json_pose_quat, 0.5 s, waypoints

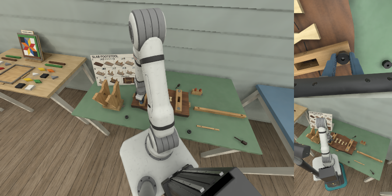R 421 -60 88, 0 -1 -100, -65 76 0, 28. Base. Camera -11 117 777, 52 -27 -81, -46 -89 0
{"arm": {"position": [0.421, -0.060, 0.088], "rotation": [0.003, 0.348, -0.937, 0.004], "gripper": 0.028}, "base": [0.000, 0.000, 0.000]}

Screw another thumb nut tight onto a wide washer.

{"arm": {"position": [0.421, -0.060, 0.094], "rotation": [0.003, 0.345, -0.938, 0.003], "gripper": 0.046}, "base": [0.000, 0.000, 0.001]}
